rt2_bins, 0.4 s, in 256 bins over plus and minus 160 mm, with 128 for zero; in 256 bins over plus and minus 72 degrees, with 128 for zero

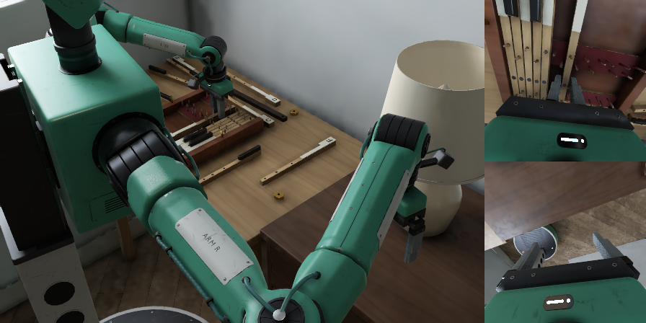R 416 -479 1058, 0 0 -100, 0 -100 0, 110. L 502 376 823, 0 0 -100, -17 99 0, 18. Base. Camera -146 -1037 1824, 36 71 -61, 87 -49 -5

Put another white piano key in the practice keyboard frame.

0 128 128 128 128 128 128 0 116 143 163 128 128 119 212 128 128 128
